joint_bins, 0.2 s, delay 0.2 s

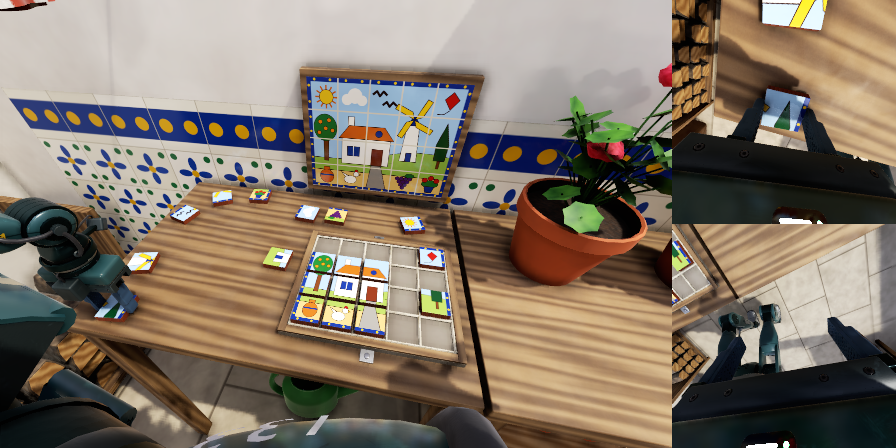R joints -9 117 32 129 -56 89 -132, 303 -286 1081, 0 0 -100, 0 -100 0, 110. L joints 80 110 -105 111 -96 67 20, 239 539 818, 0 1 -100, 31 -95 -1, 51. Torso joints 361. Base. Head 22 41. Camera 107 31 1297, 70 28 -66, 37 -93 0

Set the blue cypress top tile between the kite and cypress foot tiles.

128 128 128 128 128 128 128 255 129 129 137 134 130 138 132 98 128 128 128 128 128 128
